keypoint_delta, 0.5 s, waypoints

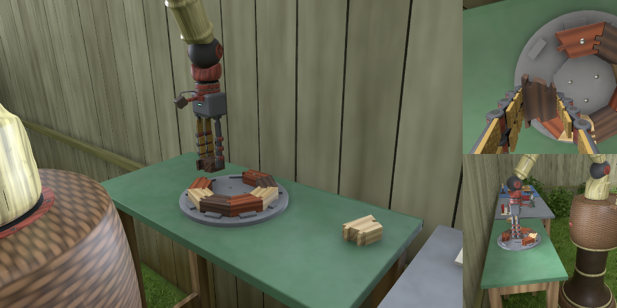R -67 324 908, 0 100 0, 60 0 -80, 46. Base. Camera 416, -2 33 94, 100 5 0

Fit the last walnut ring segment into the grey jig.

R501507497506500494496500506 B500500500
